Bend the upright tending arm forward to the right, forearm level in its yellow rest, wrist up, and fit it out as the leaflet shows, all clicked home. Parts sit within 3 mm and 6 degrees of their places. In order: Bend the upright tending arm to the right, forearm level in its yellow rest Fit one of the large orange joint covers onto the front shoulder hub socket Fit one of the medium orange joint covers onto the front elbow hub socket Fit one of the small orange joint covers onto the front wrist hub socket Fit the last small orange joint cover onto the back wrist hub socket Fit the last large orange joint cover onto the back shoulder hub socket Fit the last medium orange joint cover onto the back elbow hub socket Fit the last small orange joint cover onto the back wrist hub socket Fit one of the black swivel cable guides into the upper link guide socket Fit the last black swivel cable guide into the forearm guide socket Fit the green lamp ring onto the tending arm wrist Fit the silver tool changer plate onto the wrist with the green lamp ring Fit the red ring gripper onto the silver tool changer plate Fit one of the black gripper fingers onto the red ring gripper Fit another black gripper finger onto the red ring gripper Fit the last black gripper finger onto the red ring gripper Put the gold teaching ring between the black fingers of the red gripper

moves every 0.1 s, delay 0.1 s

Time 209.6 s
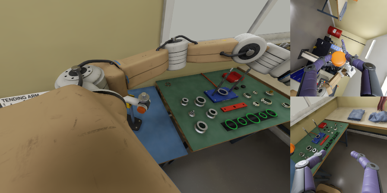C548 R648549224554556562567515428066t500458646i500541647e591513129 L619545267552517416543410509033t500525646i500475646e524540334 E560547

R515519488494505487500
R508511493
R501503498499501497500
hold
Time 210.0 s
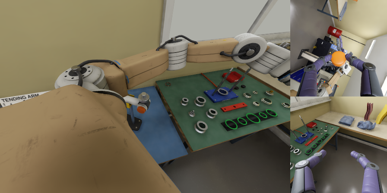C548 R654556220565552556565501424066t500458646i500541647e592517128 L619545267552517416543410509033t500525646i500475646e524539335 E560547

hold
L492495508501500500500
L485494518502500499500
L478501531504499499500
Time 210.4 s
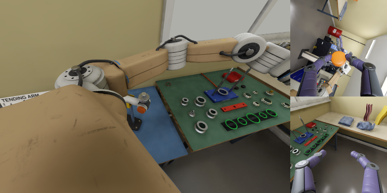C548 R654556220566551556565500424066t500458646i500541647e592517128 L618544270552518416543410508033t500525646i500475646e521539338 E560547

L475512539505499499500
L473517543506499500500
L471519543506500500500
L469520541506500500500
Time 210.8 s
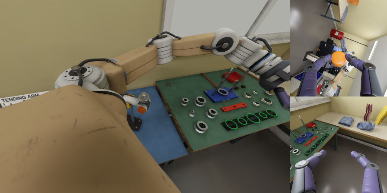C548 R654556220565551556565500424066t500458646i500541647e592517128 L608549286554523419542409502033t500525646i500475646e509540349 E560547

L467521540506500500500
L464521539505501500500
L463521536505501501500
L461522533505501501500
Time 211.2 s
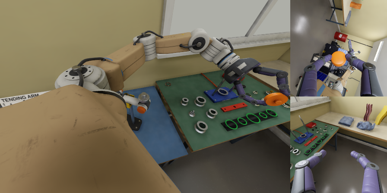C548 R654556220565551556565500424066t500458646i500541647e592517128 L594559303555530422542409495033t500525646i500475646e494542358 E560547

L460522531504501501500
L458522530504501501500
L458522528503501501500
L457522526503501501500
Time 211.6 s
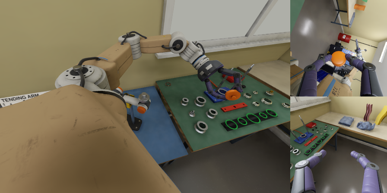C548 R654556220565551556565500424066t500458646i500541647e592517128 L577569317554535424543410489033t500525646i500475646e477543362 E560547

L456523524503501502500
L455523523
L454523522502501501500
L455522520502501501500
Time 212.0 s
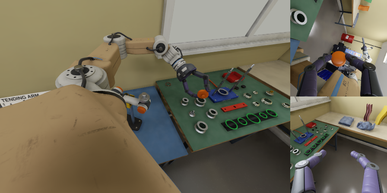C548 R654556220565551556565500424066t500458646i500541647e593517128 L558580327553538425545412486033t500525646i500475646e461544363 E560547

L455522518502501502500
L453522518502501502500
L453521517
L452520516501501501500
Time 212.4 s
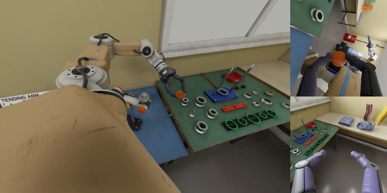C548 R654556220565551556565500424066t500458646i500541647e593517128 L539589336553542426546413484033t500525646i500475646e448544360 E560547

L450520515501500501500
L449518514501500501500
L450515513501500501500
L456511510501500501500
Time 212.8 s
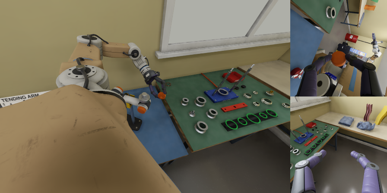C548 R655556220566551556565500424066t500458646i500541647e593517128 L518598342553543427547413483033t500525646i500475646e438543357 E560547

L463508507501500501500
L480504503
L493501500
hold
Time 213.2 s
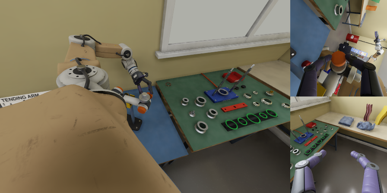C548 R655556220566551556565500424066t500458646i500541647e593517128 L505601346553544427547414483033t500525646i500475646e435543355 E560547

hold
hold
hold
hold
L501499498
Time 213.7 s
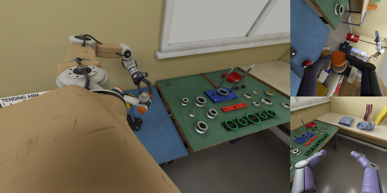C548 R655556220566551556565500424066t500458646i500541647e593517128 L505601345553544427548414482033t500525646i500475646e435543355 E560547

hold
hold
hold
L497498495
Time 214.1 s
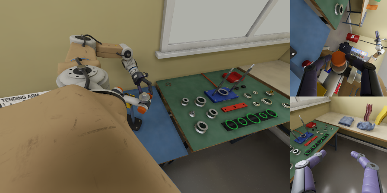C548 R655556220566551556565500424066t500458646i500541647e593517128 L506602345552544427548414482033t500525646i500475646e435543355 E560547

L495498491
L495498490
L496498492
L497498493
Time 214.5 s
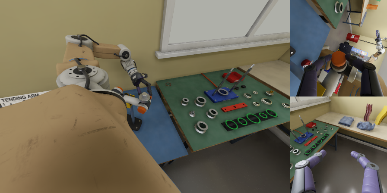C548 R655556220566551556565500424066t500458646i500541647e593517128 L504601342552544427548414482033t500525646i500475646e432542354 E560547

L498498494
L499498495
hold
hold
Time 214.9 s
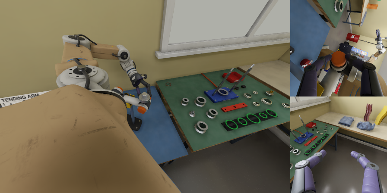C548 R655556220566551556565500424066t500458646i500541647e593517128 L504601340553544427548414482033t500525646i500475646e430542353 E560547

hold
L498499495t500484494i500521493
L497499492i500522493
L497498493
hold
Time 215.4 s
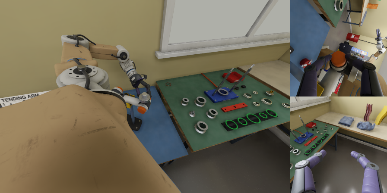C548 R655556220566551555565500424066t500458646i500541647e593517128 L503601339553544427548414482033t500524645i500475646e429542352 E560547

hold
hold
L498499497
L498499496
L498499496
